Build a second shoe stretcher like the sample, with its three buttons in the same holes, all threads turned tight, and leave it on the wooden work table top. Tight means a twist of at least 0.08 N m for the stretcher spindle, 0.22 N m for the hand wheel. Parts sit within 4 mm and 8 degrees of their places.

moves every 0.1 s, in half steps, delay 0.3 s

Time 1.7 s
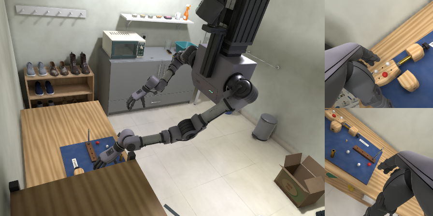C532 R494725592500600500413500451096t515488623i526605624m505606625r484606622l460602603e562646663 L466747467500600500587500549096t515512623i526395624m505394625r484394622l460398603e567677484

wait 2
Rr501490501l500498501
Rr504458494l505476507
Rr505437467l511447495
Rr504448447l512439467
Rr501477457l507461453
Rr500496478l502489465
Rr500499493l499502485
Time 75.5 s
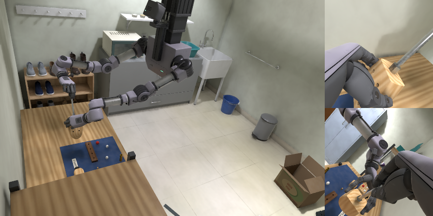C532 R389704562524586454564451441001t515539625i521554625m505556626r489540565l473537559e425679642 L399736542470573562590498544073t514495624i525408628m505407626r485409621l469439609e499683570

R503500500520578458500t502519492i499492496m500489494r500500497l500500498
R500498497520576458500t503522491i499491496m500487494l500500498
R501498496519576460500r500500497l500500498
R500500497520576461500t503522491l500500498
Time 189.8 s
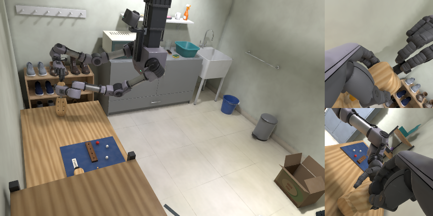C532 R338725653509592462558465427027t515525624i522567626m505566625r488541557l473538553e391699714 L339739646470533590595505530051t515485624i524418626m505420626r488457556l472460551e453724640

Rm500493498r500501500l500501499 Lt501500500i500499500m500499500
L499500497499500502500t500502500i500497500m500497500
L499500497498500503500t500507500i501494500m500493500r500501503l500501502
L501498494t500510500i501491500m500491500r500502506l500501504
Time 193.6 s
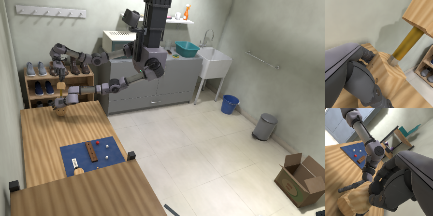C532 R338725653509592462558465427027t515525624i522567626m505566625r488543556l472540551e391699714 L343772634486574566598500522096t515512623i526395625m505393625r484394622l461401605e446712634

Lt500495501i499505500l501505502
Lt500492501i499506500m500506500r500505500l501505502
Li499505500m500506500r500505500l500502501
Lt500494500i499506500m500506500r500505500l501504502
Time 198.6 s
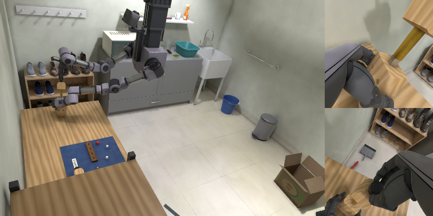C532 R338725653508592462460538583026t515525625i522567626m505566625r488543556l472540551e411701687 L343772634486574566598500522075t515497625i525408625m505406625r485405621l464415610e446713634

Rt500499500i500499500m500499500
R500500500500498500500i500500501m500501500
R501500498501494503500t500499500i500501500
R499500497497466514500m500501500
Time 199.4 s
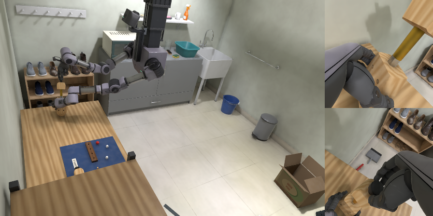C532 R337725653509592462435534568031t515523625i522569626m505568626r488543556l472540551e415709688 L343772634486574565598500522075t515497625i525408625m505406625r485405621l464415610e446713634

R500500500490408538500m500502500r500498506l500498505 L499500497
R500500500490410538500i500500499m500499500r500499505l500499504
R500498500490412538500l500500503
R500500500491410536500
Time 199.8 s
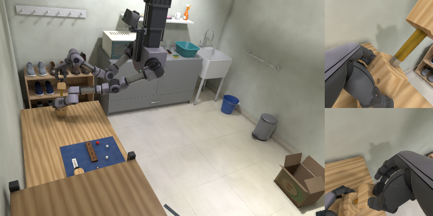C532 R338725653509592462401512506041t515519625i523575626m505576626r489540562l473538556e421723694 L343772634486574565598500522075t515497625i525408625m505406625r485405621l464414610e446712634

R500500500491410536500r500500501
R500500500491410536500
R500500500491410536500
R498500499491410536500
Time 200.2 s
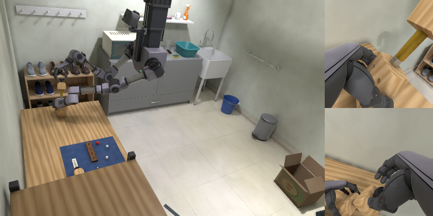C532 R338725653508592462420483442040t515519625i523575625m505575626r489540565l473538559e416730708 L343772634486574565598500522075t515497625i525408625m505406625r485405621l464414610e446712634

R497500501491408536500
R497498501491408534500
R497498501491408536500t498501499
R497498501492414535500
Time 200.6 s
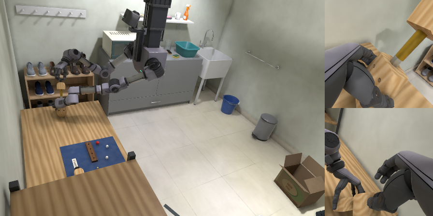C532 R338725653507592463482464408041t516518625i523575625m505575626r489540566l473538559e404725719 L343772634486574565598499522075t516497625i525408625m505406625r485405621l464414610e446712634

R499498502493424528500 Lt500466496l500501500
R499496502494436524500t497501500
R500496500498466512500 Lt498467496i498522500r500503500
R502498501501490503500t496500500
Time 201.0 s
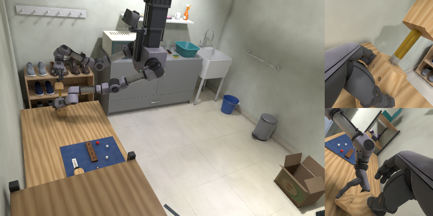C532 R338725653508592462549463421040t517520624i523575625m505575626r489540566l473538559e393705716 L343772634486574565597498523075t518496625i525406625m505406625r485406622l464415610e445712634

Rt496499500 Lt497467496
Rt496498500
R493500501t498501500i500498500m500496499
R485504503500498491500t499503500i500496500m500494499
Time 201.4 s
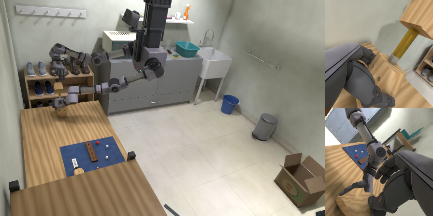C532 R338725653508592461562465430038t516521624i523575625m505575626r489540566l473538559e390698714 L343772634486574566597498523075t518496625i525406625m505406625r485406621l464415610e445711634

R488504505499498490500
R497500505500498496500t499502500i500496500m500496500
R503500504t498502500i500496500m500496500
Rt498502500m500496500
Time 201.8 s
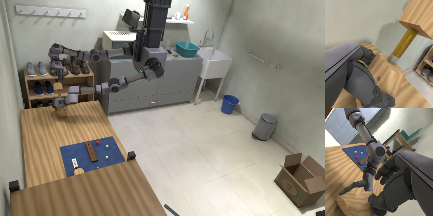C532 R336725653512591460561462431031t517525624i523572625m505569625r489540566l473538559e388687713 L342772634486574566597498523075t518496625i525406625m505406625r485406621l464415610e445711634

Rt498502500i500497500m500496500
R502498501501500498500t498502500i500497500m500496500
Rt498502500i500497500m500496500
R502500501t498502500i500497500m500496500
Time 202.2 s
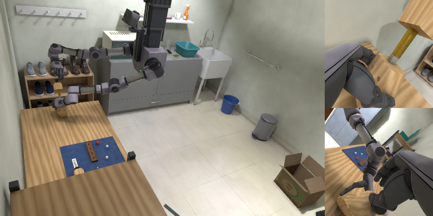C532 R336726653512591461562462431023t517528624i522568625m505565625r489540566l473538559e388686713 L342771634486574566597498523075t518496625i525406625m505406625r485406621l464415610e445711634

Rt498502500i500497500m500496500
Rt498502500i500497500m500496500
Rt498502500i500496500m500496500
Rt499502500m500496500
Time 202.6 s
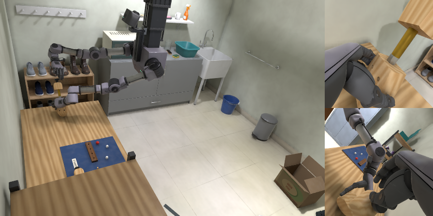C532 R336726654512591461561462431016t517531624i522564625m505560625r489540566l473538559e388686713 L342771634486574566597499522075t518496625i525406625m505406625r485406621l464415610e445711634

Rt499502500i500496500m500496500
Rt499502500i500496500m500496500
Rt498503500i500496500m500495500
Ri500496500
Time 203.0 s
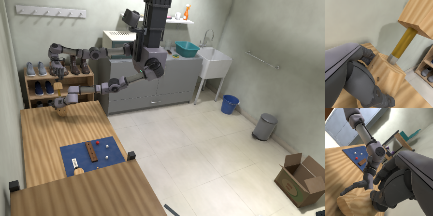C532 R336726654512591461561462431009t517533624i522560625m505555625r489540566l473538559e388686713 L342771634486574566597499522075t518496625i525406625m505406625r485406621l464415610e445711634

Rt498503500i500496500m500498500
Rt499503500i500496500 Ll500498499
Rt499504500i500496500 Ll501505501
Rt499504500 Ll503512502
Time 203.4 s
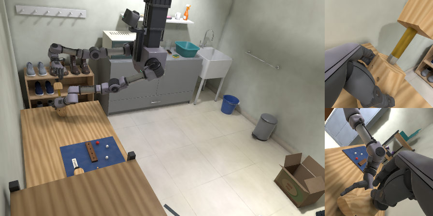C532 R336725654513591461561462431002t516536624i521555625m505551625r489540566l473538559e387686713 L342771634486574566597499522075t518496625i525406625m505406625r485406621l464415610e445712634

Rt499504500i500498500
Rt499504500 Ll502511501
Rt499504499i500497499m500498499 Ll502511500
Rt500509497i500494498m500495498r500500497l500500498 Ll502512500
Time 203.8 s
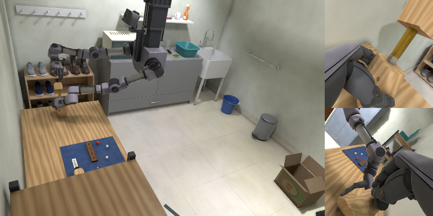C532 R336725654513591461561462431000t516539624i521552625m505551625r489540566l473538559e387685713 L342771634486574566598499522075t518496625i525406625m505406625r485406621l466423612e445712634

Rt500509497
Rm500495498r500500497l500500497
Rr500500497
Rm500498499l500500498
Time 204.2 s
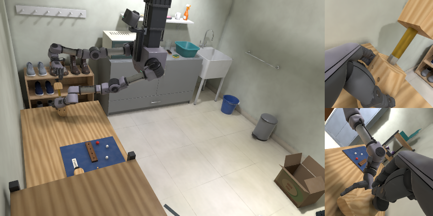C532 R336726654513591461561462431000t516541624i521551625m505549625r489540564l473538558e387685713 L342771634486574566598499522075t518497625i525407625m505407625r485407621l466425612e445712634

Rt501510497i499494498m500498499r500500497l500500498
Rt501512496i499493497m500497498r500501497l500500498
Rt501514494i499491496m500495497l500501498
Rt501513495i499492497r500501498l500501498
Rt502517493i499490496m500494497r500501498l500501498
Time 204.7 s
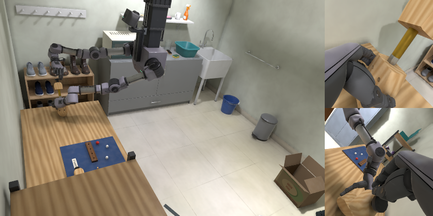C532 R336725654513591461561462431000t516542624i521552626m505548624r489540560l473538555e388685713 L342771634486574565598499522075t518497625i525407625m505407625r485407621l466425612e445712634

Rt502518492i499489495m500493496
R503500499t501511495i500495497m500499498r500501500
R504500500t500491500i501510501m500516502r500499505l500499504
R508498502t500476501i502526501m500529503r500500507
R509496505t499470501i503527501m500531502r500499506l500499505
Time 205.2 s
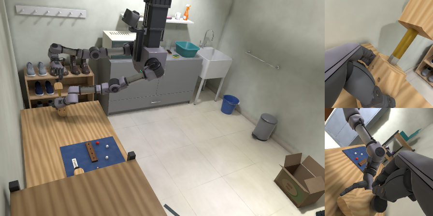C532 R336725654513591461561462431000t515543624i521552625m505547624r488542557l473539552e388686713 L342771634486574565598499522075t518498625i525407625m505407625r485407621l466425612e446712634

R507488508t499472501i502518500m500519500r500499505l500499505
R500476512t499480499i501508499
R497470514l500500502
R495470513t500501500i500501499
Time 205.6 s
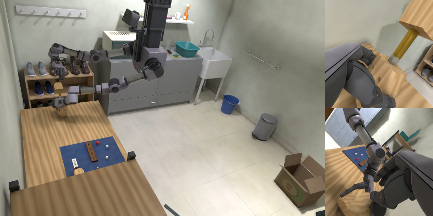C532 R338724654513591461561462431040t516521624i523577627m505577626r489541564l473538557e389694715 L342772634486575565598499522075t518498625i525407625m505408625r485408621l466426612e445712634

R495480509t500505501
hold
hold
hold
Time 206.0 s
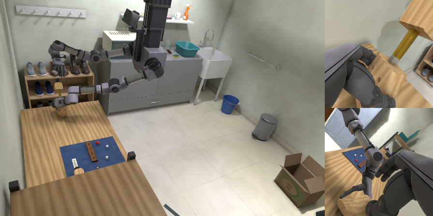C532 R337718657513591461561462431056t515509624i524580625m505580626r489540566l473537560e388692716 L342772634486575565598500522075t518498625i525408625m505408625r485408621l466425612e446712634

L503498499501500503500
hold
L500496500503502504500
L498496499503502506500
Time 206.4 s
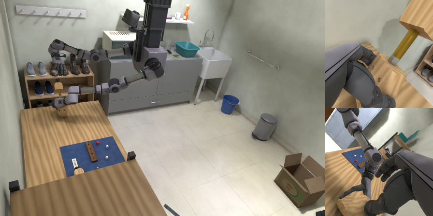C532 R336718658513591461561462431052t515513625i524580625m505580626r489540566l473537560e388692716 L342771634486575565598500522075t518498625i525408625m505408625r485408621l466425612e446713634

L498496499504502509500
L499496502504502509500
L498494499504502509500
L498494499503502511500
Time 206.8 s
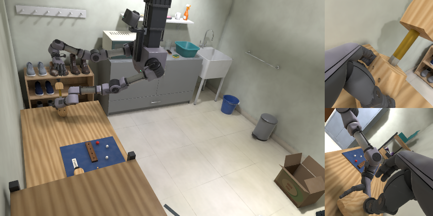C532 R337718657513591461561462431052t515513625i524580625m505580626r489540566l473537560e388692716 L343771634484574566598503521075t518498625i525408625m505408625r485408621l466426612e447714634

L498496499503502511500
L500496500504502509500
L500496500502502508500
L497496501502502508500
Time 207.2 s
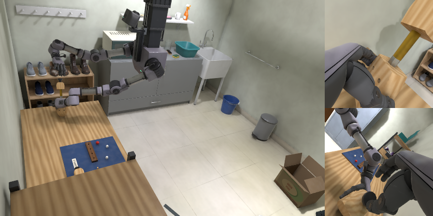C532 R337718657513591461561462431052t515513625i524580625m505580626r489540566l473537560e388692716 L342771634480571567598509519075t516499625i525409626m505408625r485408621l466425612e448716633

L497498501
L498500499503500504500
hold
hold
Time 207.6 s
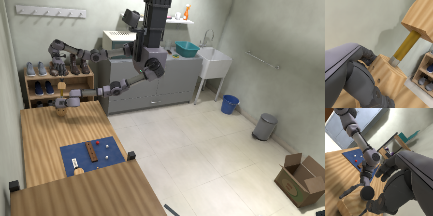C532 R337718658513591461561462431052t515513625i524580625m505580626r489540566l473537560e388692716 L342771634477569568597514518075t516499624i525409626m505409625r485408621l466425612e449716632

hold
R506516497497502505500t500503500i500497500m500496500
R511532492495504509500t500504500i500495500
R512536491t500504500
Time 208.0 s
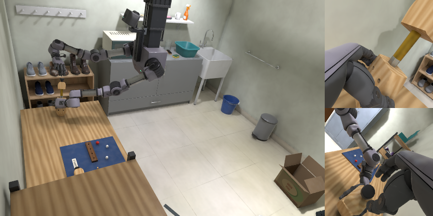C532 R337718658513591461561462431052t515513625i524580625m505580626r489540566l473537560e388692716 L342771634476569569597515518075t516499624i525409626m505409625r485408621l466425612e449716632

R507530488496502503500t500503499i500498500m500498499
R502518492t500509499i500496500m500495499r500500498l500500498
Rt500500499i500499500m500499500r500500501l500500499
Rt500499500i500501500m500501500r500500501l500500501
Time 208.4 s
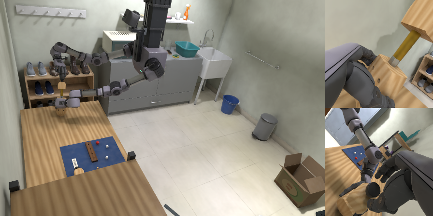C532 R338724656508591459561463430044t515517625i523576625m505577626r489540566l473537560e391702717 L342771634476569569597515518075t516499624i525409626m505409625r485408621l466425612e449716632

Ri500502500r500500501l500500501
Rt500500501i500498500m500498500
Rt500504500i500495500m500495500
R501498498501502498500t500505500
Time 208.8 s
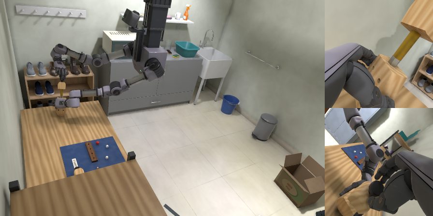C532 R338726655508590458561462431041t515519624i523575625m505575625r489540566l473537559e391703717 L342771634476569569597515518075t516499624i525409626m505409625r485408621l466425612e449716632

R501498498501504498500t500505500i500495500m500495500
R501500498t500504500i500495500m500495500
R501500498501502498500t500504500i500495500m500495500
R500500500502510497500t500499500i500495500m500495500
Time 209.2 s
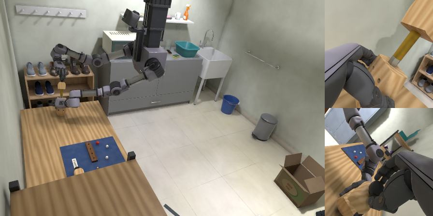C532 R338725655508591458560462430034t515522624i523571625m505571625r489540566l473538560e391703717 L342771634476569569597515518075t516499624i525409626m505409625r485408621l466425612e449716632

R500500500505542482500t500504499i500499499m500499499
R500502500508576465500t501512497i500496498m500496498r500500498l500500498
R502502501507592458500t502521495i500494498m500494497r500500497
R501500498506596456500t503520495i499491498m500492497r500500497l500500497
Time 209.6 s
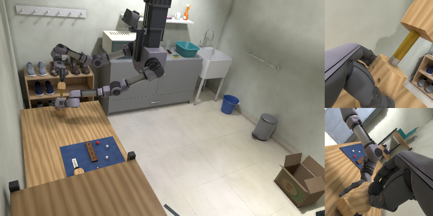C532 R338725655507591459553462424029t515522625i522566626m505566626r489540566l473538559e394710719 L342771634477569569597515518075t516499625i525409626m505408625r485408621l466425612e449716632

R501500498506600456500m500491497r500500497
R501500498506598456500i499490498r500500497l500500498
R501502498506600456500r500500497l500500498
R498502499509598455500r500500497l500500498
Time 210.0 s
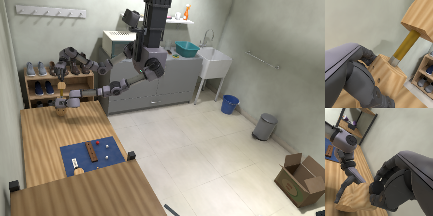C532 R338726655508591460480462410026t514526624i522567625m505567625r489540563l473538557e406728722 L342771634477569569597515518075t516499625i525409626m505409625r485408621l466425612e449716632

R498502499510600453500
R499500497512600454500i499490497r500501497l500501498
R501500498511598456500
R501500498511600456500 L501500498
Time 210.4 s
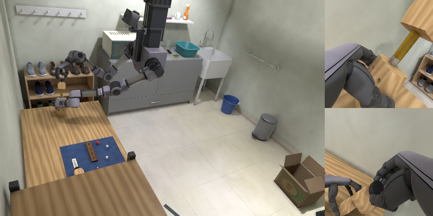C532 R338726655509590458414485451026t514526624i522567625m505567625r489540559l473538554e419732707 L342771634477569569597515518075t516499624i525409626m505409625r485408621l466425612e449716632

R501500498512598454500t503519495r500501499l500501498
R501500498512596454500
R501500498512596454500
R503500499511596456500r500501499l500501499
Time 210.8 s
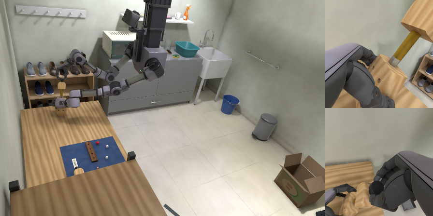C532 R338726655508590457405519524026t514526624i522567625m505567625r488541557l473538553e421722693 L342771634477569569597515518075t516499624i525409626m505409625r485408621l466425612e449716632

R502500501508562473500
R501500503503522490500
hold
hold
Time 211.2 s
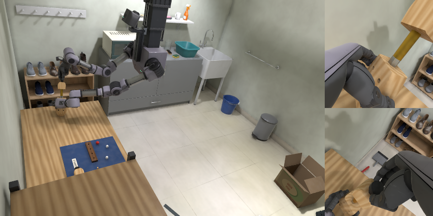C532 R338726655508591459452540578026t515526624i522567625m505567625r488542556l472540551e412707688 L342771634477569569597515518075t516499624i525409626m505409625r485408621l466425612e449717632

Rt502515496i499492498m500493497
R501500498500498500500t501506499i500497499m500497499
Rt500499500i500501500m500501500
R500500500499498502500
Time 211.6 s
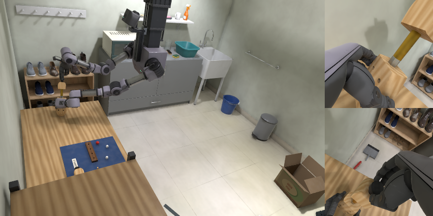C532 R338726655508591459456540580026t515526624i522567625m505567625r488543556l472540551e412706688 L342771634477569569597515518075t516499624i525409626m505409625r485408621l466425612e449717632

R500500500499496502500t500499500i500501500m500501500
R501500498500490504500i500501500m500501500
R501500498497464517500t500498500i500503500m500503500
R501500498495434529500t500494500i501507500m500507500r500499502l500499502
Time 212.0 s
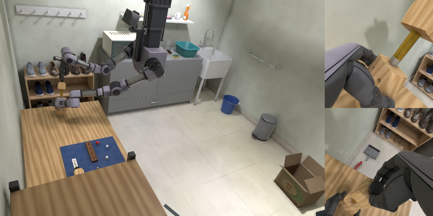C532 R338726655508591458454540579030t515523624i522568625m505568625r488543556l472540551e412707688 L342771634476569569597515518075t516499624i525409626m505409625r485408621l466425612e449717632

R500502500493420537500t500491500i501509500m500510500r500498506l501498505
R500500500492418539500t500489500i501511500m500511500r500497507l501497506
R500500500493418537500t500489500i501511500m500511500r500498506l500499505
R500500500493420537500t500489500i501511500m500511500r500500505l500500504
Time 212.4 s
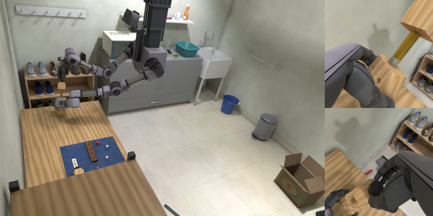C532 R338726655508591459419530551041t515518624i523575625m505575625r488542558l473539553e419717690 L342771634477569569597515518075t516499624i525409626m505409625r485408621l466425612e449717632

R500500500493418537500t500490500i501509500m500510500
R501504498494424536500t500494500
R502520492495454522500m500503500r500500501l500500501
R506538485496484507500
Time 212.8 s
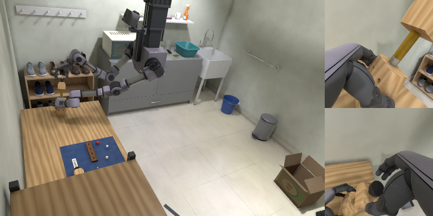C532 R338726655508591459401504490068t515505624i524589625m505589625r489540565l473538559e422728699 L342771634477569569597515518075t516499624i525409626m505409625r485408621l466425612e449717632

R507546479
R504542480
R502526488
hold
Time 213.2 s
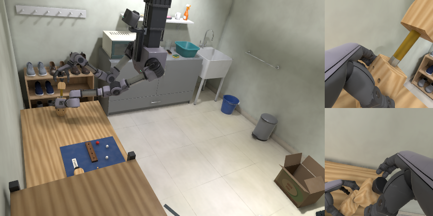C532 R339732652507591458405494470074t515502624i525591625m505591625r489540566l473538559e424733703 L342771634477569569597515518075t516499624i525409626m505409625r485408621l466425612e449717632

hold
Rt500502500i500498500m500498500
R500498500500498500500t500505500i500495500m500495500
Rt500505500
R500498500500498500500t500505500i500495500m500495500
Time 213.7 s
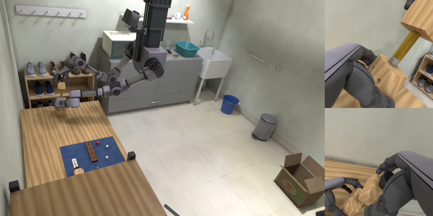C532 R339736650507591458405494470073t515502624i524591625m505591625r489540566l473538559e425733702 L342771634477569569597515518075t516499624i525409626m505409625r485408621l466425612e449717632

R500500500500496500500t500505500i500495500m500495500
Rt500505500i500495500m500495500
R500500500499498502500t500504500i500495500m500495500
R501500498499498502500t500504500i500495500m500495500
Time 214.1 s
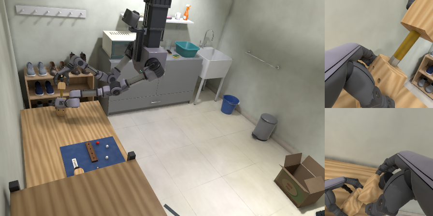C532 R339735650508591458405494468061t515509624i524584625m505585625r489540566l473538559e425733703 L342771634477569569597515518075t516499624i525409626m505409625r485408621l466425612e449717632

R500500500500498500500t500504500i500495500m500495500
R500500500500490504500t500499500i500499500m500499500
R500502500497458519500t500505500i500498500m500498500r500500499
R502502501492424535500t501511499i500496500m500496499r500500497l500500497
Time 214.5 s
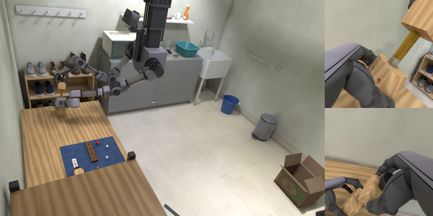C532 R339735650508590458406493467052t515512624i523580625m505580626r489540566l473538559e424733703 L342771634476569569597515518075t516499624i525409626m505409625r485408621l466425612e449717632

R501500503492408544500t501515498i500494499m500494498
R502500501492404544500t501513498r500500497
R501502498490402543500t501513498i499492499m500492498r500500497l500500498
R500502500490404543500l500500498
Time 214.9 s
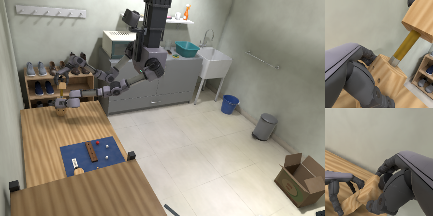C532 R339735651508591459436473428051t515514624i523580626m505579625r489540564l473538557e417735714 L342771634476569569597515518075t516499624i525409626m505409625r485408621l466425612e449717632

R502500501490404543500m500493499r500500497l500500498
R500500500490406543500t501514499r500501497l500500498
R500500500491426532500
R500500500495450522500r500501497l500501498
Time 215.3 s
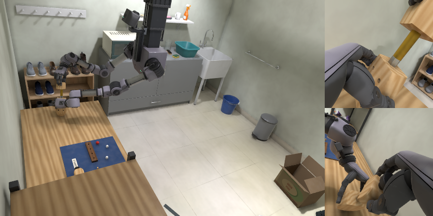C532 R339735651508591459511458410050t515513624i523579625m505578625r489540561l473538555e402723720 L342771634476569569597515518075t516499624i525409626m505409625r485408621l466425612e449717632

R502500501497460519500
R500500500497462517500
R498500499497466517500r500501499l500501498
R501500498499478511500
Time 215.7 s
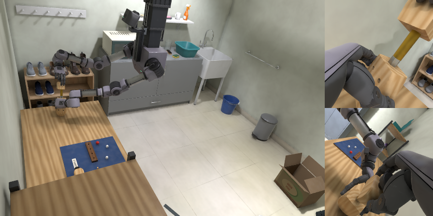C532 R339735651508590458557461427050t515513624i523579625m505578625r488542557l473539553e393706715 L342771634476569569597515518075t516499624i525409626m505409625r485408621l466425612e449717632

hold
hold
hold
Rt500511499i500494500m500495499l500501500
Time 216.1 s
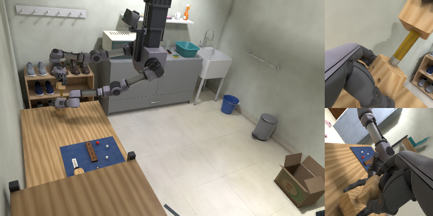C532 R339735651508590458571465439050t515513624i523579625m505578625r488542556l472539551e390690711 L342771634477569569597515518075t516499624i525409626m505409625r485408621l466425612e449717632

Rt500504500i500498500m500498500
Rt500499500i500501500m500501500l500499500
Rl500499500
Rt500499500i500501500m500501500
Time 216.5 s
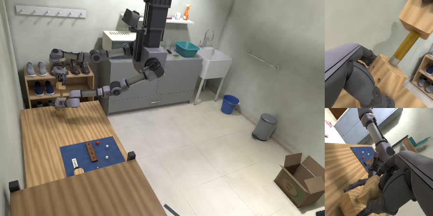C532 R339735651508591458571465439051t515513624i523579626m505579625r488542556l472540551e390690711 L342771634477569569597515518075t516499625i525409626m505409625r485408621l466425612e449716632

Ri500501500m500501500
Rt500498500i500503500m500503500
Rt500494500i501506500m500506500r500499502l500500502
Rt500492500i501509500m500509500r500499505l500499504
Rr500497506l501498505
Rr500498506l500498505
